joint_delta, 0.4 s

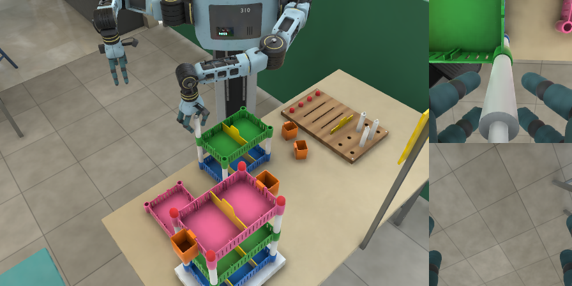R joints 92 126 -78 135 99 -101 -2, 233 -451 324, 0 0 -100, 98 22 0, 112, tips 19 -66 131, 19 66 131, -19 66 131, -19 -66 131. L joints 81 -19 -87 54 81 -91 -156, 426 -162 220, -3 1 -100, 65 -76 -3, 35, tips 18 26 131, 19 -25 131, -19 -22 130, -19 22 130. Torso joints 737. Base. Camera 1372 -21 1144, -67 -5 -74, -2 100 -5

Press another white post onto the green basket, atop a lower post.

R500500499501499501500500m500500500r500500500 L623514577519577402525502t500500500i500499500m500497501r500503501 B500500500
